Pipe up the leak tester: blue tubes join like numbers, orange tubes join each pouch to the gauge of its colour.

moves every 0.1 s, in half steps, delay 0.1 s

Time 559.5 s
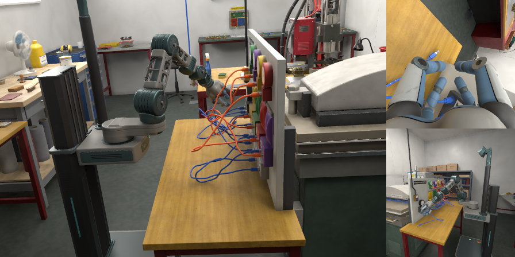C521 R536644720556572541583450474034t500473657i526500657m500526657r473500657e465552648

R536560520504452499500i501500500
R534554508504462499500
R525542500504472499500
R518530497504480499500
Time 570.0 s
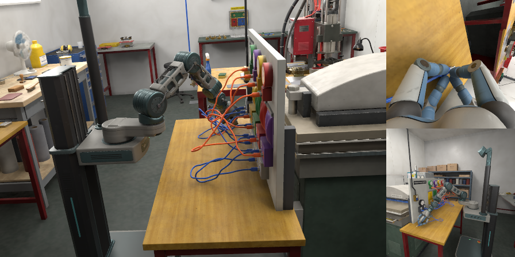C521 R545673725539569561586449503008t500482654i510500651m500509651r484500653e488574651

hold
Ri490500494m500491494
Ri491500494m500492494
Rt500504498i498500498m500498498r509500495
Rt500500501i504500502m500504502r503500499
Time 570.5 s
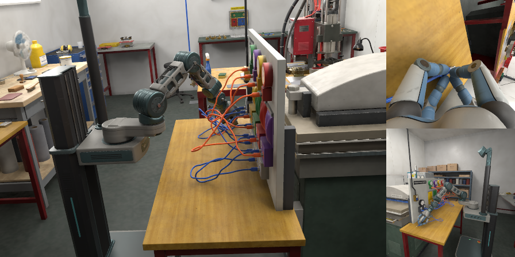C521 R545673725539570560586449503009t500482654i510500651m500510650r484500654e488573651

R502502499
R502506499503498501500m500502502
R502508499t500503498i498500499m500498499r505500497
R502508499t500504497i494500497m500494497r508500496
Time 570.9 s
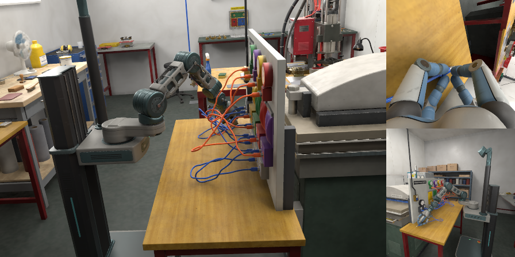C521 R545673725539569561586449503013t500481655i513500653m500513652r484500654e488574651

Rt500506497i492500496m500492496r511500495
Rt500507497i491500495m500491495r513500493
Rt500509496i490500494m500490494r515500491
Ri489500493m500489493r516500490
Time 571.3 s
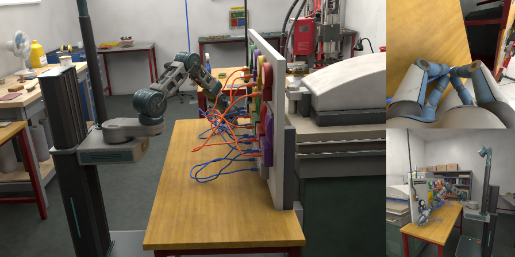C521 R546673725539569561586449503009t500482654i510500651m500510651r484500654e488574651

hold
R502504499t500508497i493500496m500493496r513500493
R500502500t500501500i503500501m500503501r504500498
R500498500t500494503i513500506m500514506r493500503
R502496499t500492503i516500506m500516506r490500503
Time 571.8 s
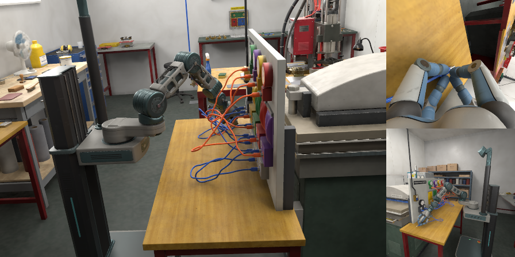C521 R545673725539569561586449503009t500482654i511500651m500510651r484500654e488574651

R502498499t500491503m500514505r488500504
Rt500497502i504500503m500505503r493500504
Rt500503499i496500499m500496499r503500499
Rt500511495i484500493m500484493r516500493
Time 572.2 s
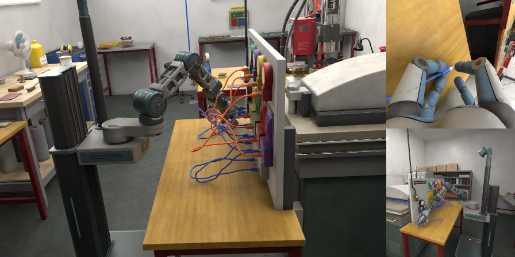C521 R546673725539569561586449503033t500473657i525500657m500525657r474500657e488573651

R500502500t500503499i496500499m500497499r505500498
R500504500t500507497i490500495m500491495r511500495
R500506500t500507497i490500495m500490495r511500495
Rt500506498i491500496m500491496r509500496
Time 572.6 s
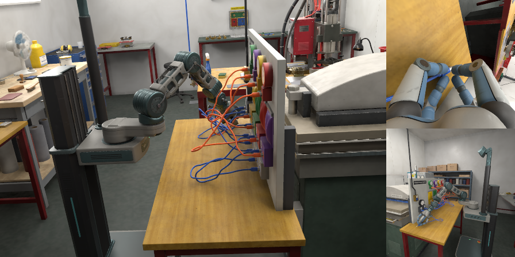C521 R546673725539569561586449503017t500480655i516500654m500516654r483500654e488574651

R500506500t500506498i493500497m500492497r511500495
Rt500508496i492500496m500492496r513500493
Rt500510495i490500494m500490494r516500491
Rt500511494i488500492m500488492r518500489
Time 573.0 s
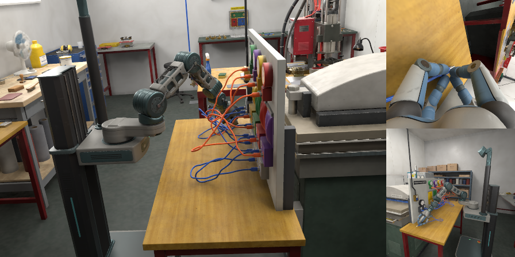C521 R546673725539569561586449503009t500482655i510500652m500510652r484500654e488574651

Rr518500490
hold
Ri489500493m500489493
R500504500t500509495i492500495m500492495r515500491
R500502500t500501499i503500501m500502501r504500498
R500498500t500494502i514500505m500514505r493500502
Rt500491503i517500506m500517506r489500503
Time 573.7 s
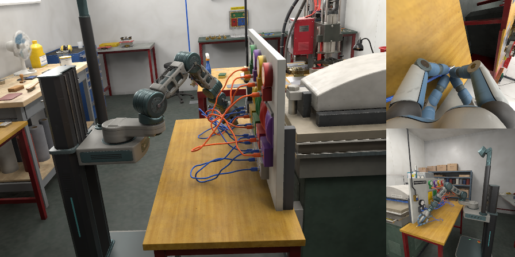C521 R546673725539569561586449503010t500482654i510500651m500510651r484500654e488574651

R500498500t500490503m500514505r487500504
Rr489500504
Rt500498501r496500502
Rt500501500r500500501
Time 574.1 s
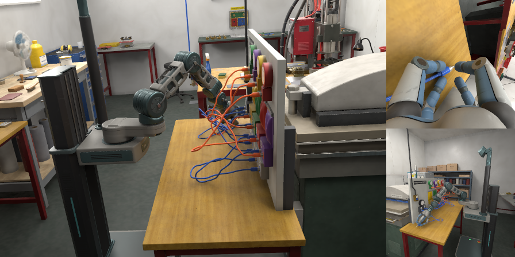C521 R546673725539569561586449503035t500472657i525500657m500526657r473500657e488573651

Rr501500500
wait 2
R500500500500496500500t500505500i496500500m500495500r506500499
R501500502500494500500
R503502503502494499500t500505500i496500500
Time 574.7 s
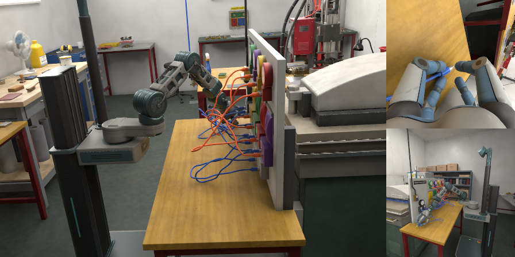C521 R545673725538569561586449504031t500475657i525500657m500525657r475500658e488573650

Rt500508497i488500495m500488495r513500495
R503502501t500515492i476500487m500476487r524500487
R500504500t500510495i484500492m500485492r517500492
Rt500507497i494500498m500494498r512500495
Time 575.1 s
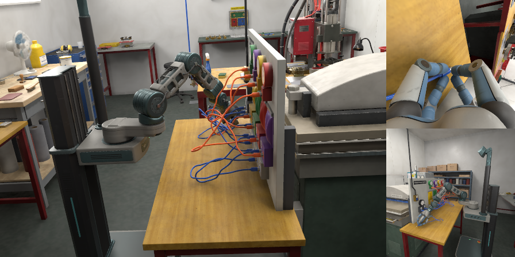C521 R546673726538569562585448505009t500482655i511500651m500510652r484500655e489574650

hold
Ri497500499m500497499r510500495
Ri498500499m500498499r508500496
Rt500504499i499500500m500500499r506500497
R500502500t500501499i503500501m500504501r502500498
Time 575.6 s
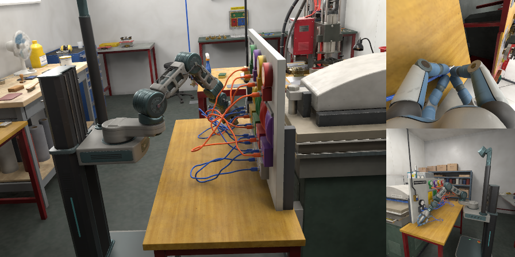C521 R546673726537569562585448505010t500482655i511500653m500511653r484500655e489574650

Rt500495501i510500503m500510503r495500501
R500500500t500491502i514500504m500514504r490500502
Rt500491502i513500504m500513504r489500503
Rt500493502r489500503
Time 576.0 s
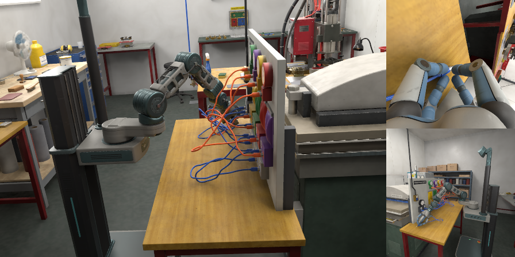C521 R546673726537569562586448505021t500478656i519500655m500519655r481500655e489574650

Rt500498500i504500501r494500501
R500502500r499500500
hold
hold
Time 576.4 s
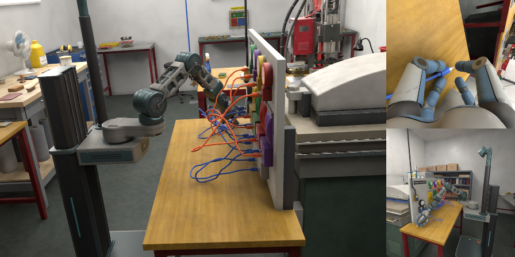C521 R546673726537569562586449506035t500473657i527500657m500527657r473500657e489574650

hold
Rt500500501
hold
Rr499500501
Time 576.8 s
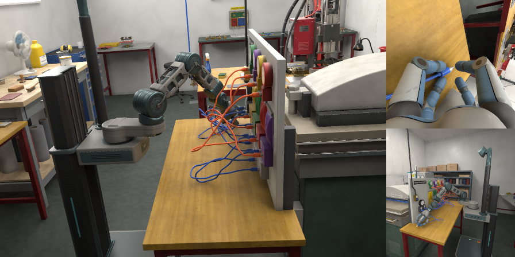C521 R546673726537569562586449506035t500473657i527500657m500527657r474500657e489574650

hold
R500504500500502500500t500499500
R501506502501504502500r498500500
R501508504501504502500t500498500
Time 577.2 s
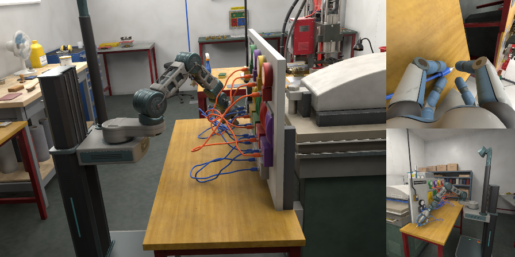C521 R546673726538569562586449505034t500474657i527500657m500527657r474500657e489574650

R499508504t500498501
R499510503t500510501i488500500m500488500r510500501
R499510503
Rt500510500i489500500m500488500r510500501
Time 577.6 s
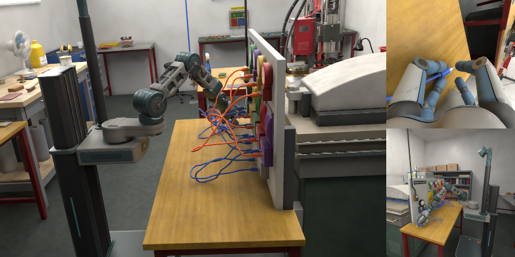C521 R546673726538569561586449504030t500476657i525500658m500526658r476500657e488574651

R501510502t500504497i495500496m500494496r506500496
Rt500510492i488500491m500488491r516500489
Rt500516488i481500485m500482485r524500483
R498508501t500515491i484500489m500485489r523500486
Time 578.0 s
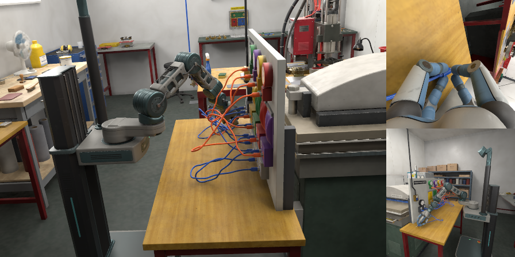C521 R546674726538569561586449503014t500480658i513500655m500513655r480500657e489575651

Ri488500492r522500487
Rm500489493
R498504501
R498502501
R498500501
R498498501
hold
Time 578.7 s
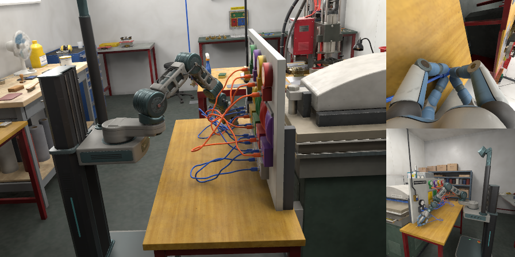C521 R546674726538569561586449503009t500481656i510500651m500509651r480500656e489575651

Rt500509496i496500497m500496497r515500492
Rt500504498i502500501m500503501r508500496
hold
R500500500t500507497i498500499m500498499r512500494
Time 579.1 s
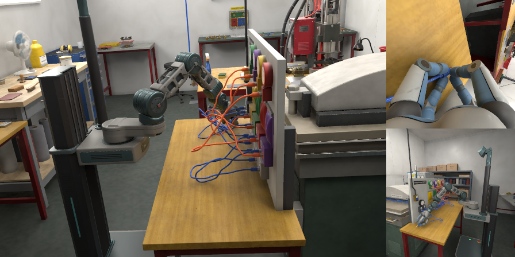C521 R546674726538569561586449504011t500480656i511500652m500510652r480500656e489575651

R500502500i496500498
Rm500496498r513500494
hold
hold
R500498500
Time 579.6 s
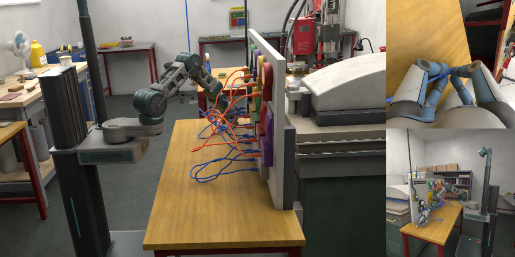C521 R546674726538569562586449504012t500480656i511500652m500511652r480500656e489575651

hold
R500498500
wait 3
R500492500t500510496i494500497m500494497r516500492
R500486500t500510495i493500496m500493496
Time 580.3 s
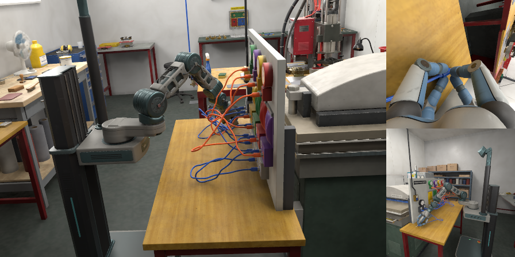C521 R546674726538569561586449504012t500480656i511500652m500511652r480500656e489575651

R497480499r517500491
R496474499
R492466500
R490462501t500511495i492500495m500492495r519500490
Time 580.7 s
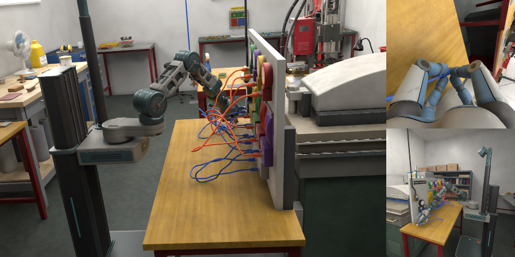C521 R545670726538569562586449503011t500480656i510500652m500510651r480500656e487572650

R485464500t500514493i488500493m500488493r523500487
R485468500t500517491i484500490m500485490r527500484
R490480501t500519489i481500487m500481487r530500480
Rt500518490i483500488m500483489r529500482
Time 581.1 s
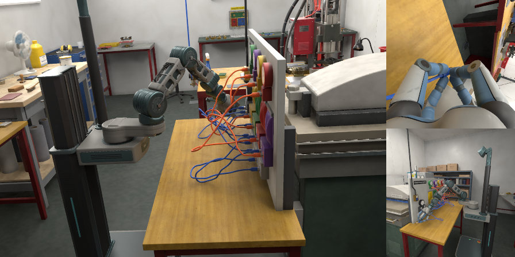C521 R543662726538569562586449504010t500481656i509500651m500509651r481500656e484566648

Rt500512494i490500494m500491494r521500488
Rt500509496i495500497m500496497r516500491
R499498498
R493486498500506500500r516500492
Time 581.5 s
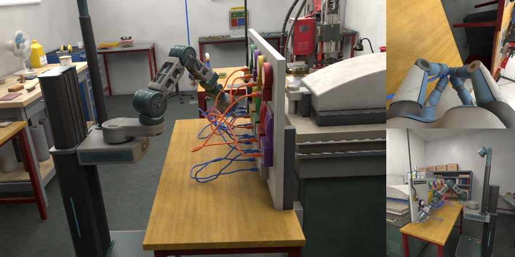C521 R542661726538569561586449504010t500481656i510500651m500510651r481500656e483566648

R482470495498514501500
R469450495498522501500t500511495i492500495m500492496r518500490
R460436492496530501500
R457422488496536501500t500514493i488500493m500488493r523500487
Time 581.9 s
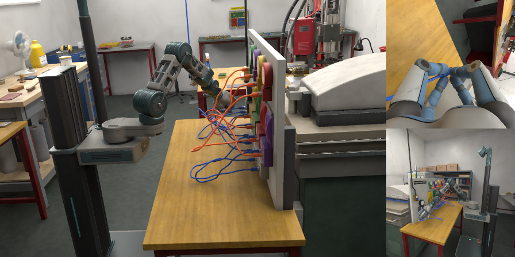C521 R539656725543570557586450496011t500481656i510500652m500510651r480500656e477560648

R454412487498542501500t500516491i485500490m500485490r526500484
R455406485498546501500t500519489i481500487m500481487r530500480
R461404481498550501500t500521488i478500484m500478484r533500477
R471402480499554498500t500523486i475500481m500476481r536500474
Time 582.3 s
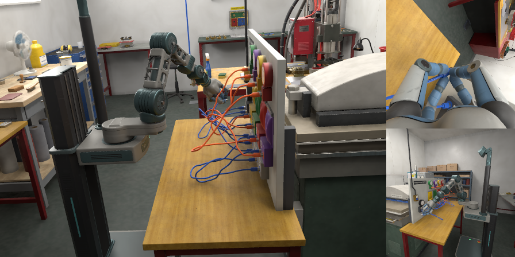C521 R530638722557571542582450473009t500481655i509500651m500509651r481500655e462549647

R483400478499556496500
R504400478499556496500i476500481
R524406478499554496500
R550424478499546498500
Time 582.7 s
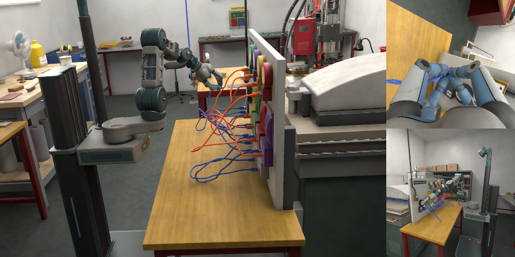C521 R527617717569570518566449444008t500482655i509500651m500509651r481500655e453545649

R568444483499538498500
R576464487499526498500
R569482493499514496500
R553494496501506496500
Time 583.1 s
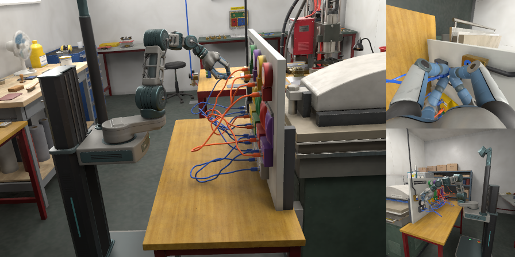C521 R540605713572569499548449429008t500482655i509500651m500509651r481500655e456548660

R537498497501504497500
R518500498
hold
hold
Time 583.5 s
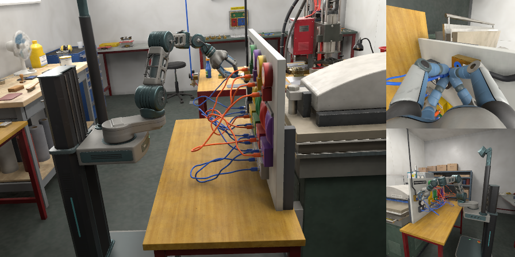C521 R548604712573568496545448427008t500482655i509500651m500509651r481500655e459551664

Rt500520488i479500483m500479484r533500476
Rt500515492i485500490m500486490r526500483
R502502499t500510496i493500496m500493496r518499490
R504504501501498502500t500508497i496500498m500496498r516499492
R506502500i495500497
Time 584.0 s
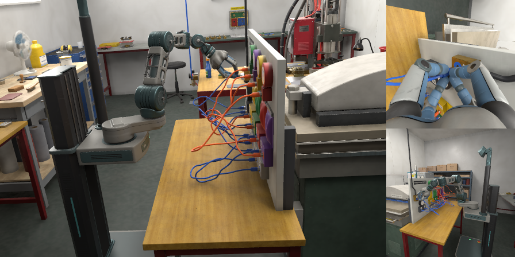C521 R548604712573568496545448427009t500481655i509500651m500509651r481500655e459551664

R508500500
R508500500
R508500500
R510498497
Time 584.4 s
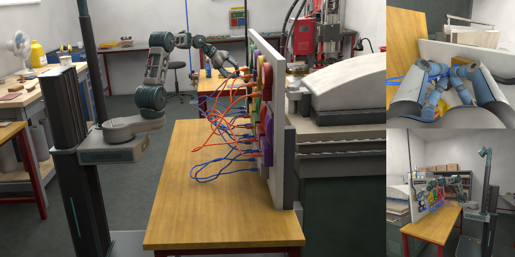C521 R550605712573569497546449427011t500480656i510500652m500510652r481500656e460551664

R508498498
R508498498
R506498500
R506498500t500511495i492500495m500492495r519499490
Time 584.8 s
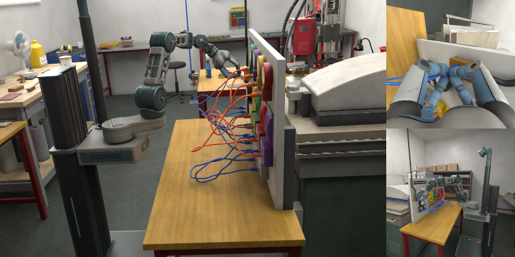C521 R551605712573569497546449427011t500480656i510500652m500510652r481500656e461551664

Rt500514493i488500492m500488492r523499486
Rt500516491i484500489m500485489r526499483
Rt500519489i481500486m500481487r530499480
Rt500522487i477500482m500477483r534499475
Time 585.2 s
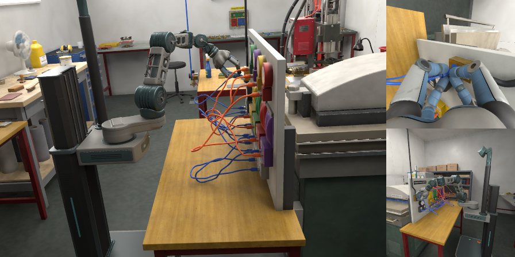C521 R551604712572569497546449427009t500481656i509500651m500509651r481500655e461551664

R506498498t500523486i475500481m500476482r536499474
R510498497r536499474
R511498496r535499474
R512498498
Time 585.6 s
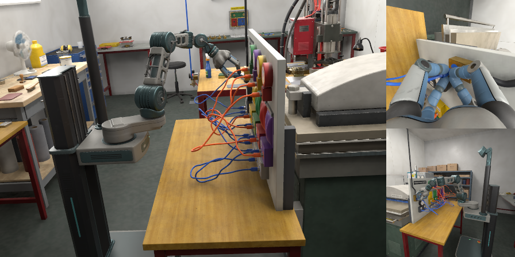C521 R552604712572569497546449427008t500482655i509500651m500508650r482500655e461551664

R514498498
R512500498
R510498497
hold
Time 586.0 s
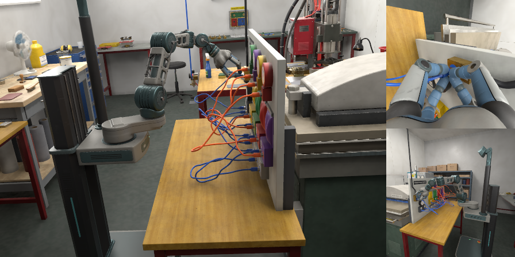C521 R553604712572569497546449427008t500482655i509500651m500508650r482500655e462552665

hold
hold
R508498498t500528481i469500472m500469473r542499464
R507496496t500529480i467500470m500468471r544499462
R510498497t500530480m500468470r544499461
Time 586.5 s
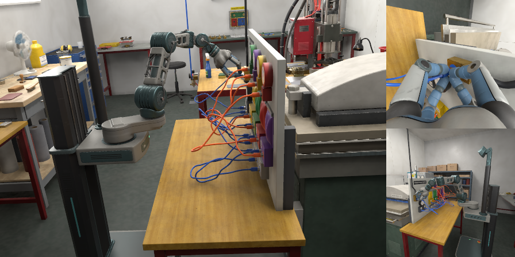C521 R553604712572569497546449427007t500482655i509500651m500508650r482500655e462552665

R513498496t500529480r544499461
R516498497
R520500496
R522500495
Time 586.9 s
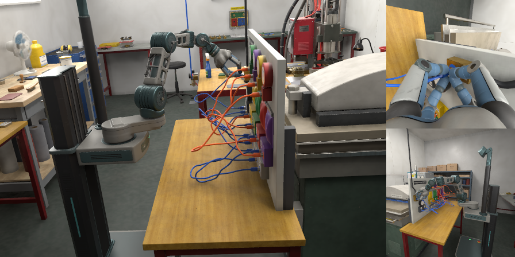C521 R553604712572569497547449428007t500482655i508500650m500508650r482500654e462552665

R524500495
R524502495t500530479r543500463
R525504494
R527502494
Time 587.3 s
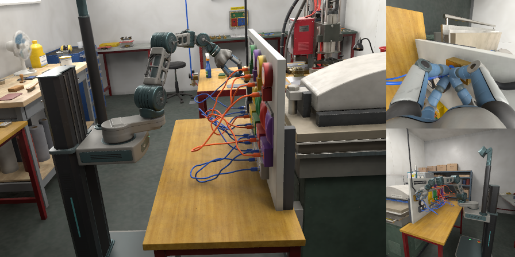C521 R554604712572570497547449428005t500484654i508500650m500508650r483500654e463552665

R530502495
hold
hold
R522504495
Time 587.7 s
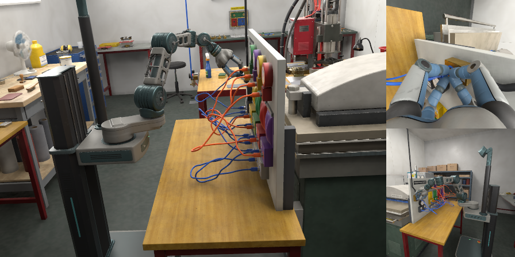C521 R555604712571570497547449428005t500484654i508500650m500508650r483500654e463553665

hold
hold
R511502496
R499500498
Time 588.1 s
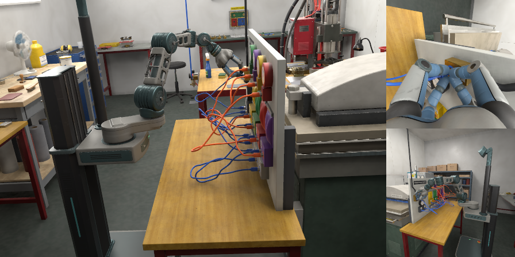C521 R555604712571570498547449428005t500484654i508500650m500508650r483500654e463553665

R494500500
R491500499
R491498499
R492500502
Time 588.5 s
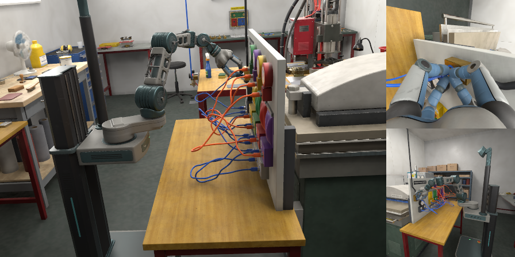C521 R554604712573569497546449427005t500484654i508500650m500508650r483500654e463552664

R492500502
hold
hold
hold
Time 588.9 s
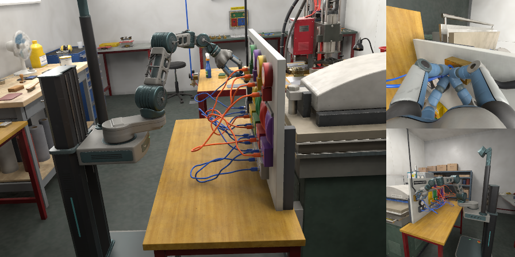C521 R554604712573568497545449427005t500483654i508500650m500508650r483500654e462552665

hold
R498498501500500500500
hold
hold
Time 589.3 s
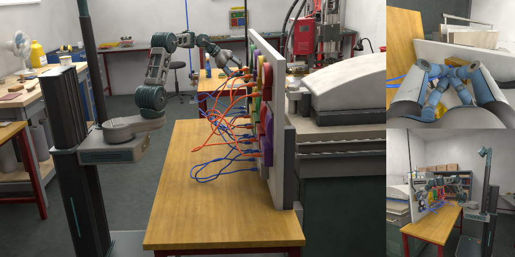C521 R554604712573568497545448427005t500484654i508500650m500508650r483500654e462552665

hold
R500500500
hold
Ri468500470m500469470
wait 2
Rt500524485i475500478m500476479r536500473
R498498501t500508496i496500496m500497496r515500491
R485494500t500492503i518500506m500518506r494500502
R470490503498500501500t500489503i522500507m500522507r489500503
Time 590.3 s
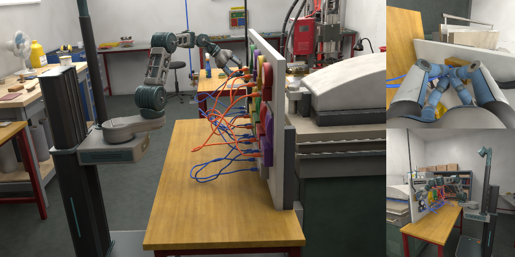C521 R554604712573568497545449427006t500483654i509500650m500509650r483500654e462552665

R449476505499500503500t500487504m500520507r487500504
R439462505t500490502i512500503r488500503
R425452501t500494500i507500501m500508501r492500501
R411448503t500497500m500504501
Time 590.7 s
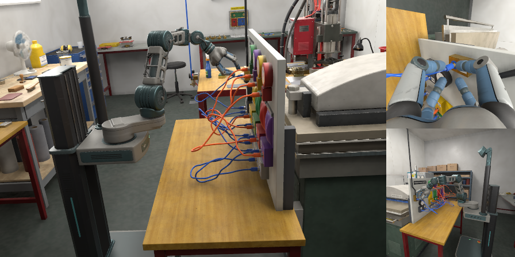C521 R545599713572569497546449427039t500471658i529500657m500529657r472500657e457549664

R403446505t500499500r498500500
R399448506
R399450504i499500500m500499500e442484510
R399452504i499500500e433484515
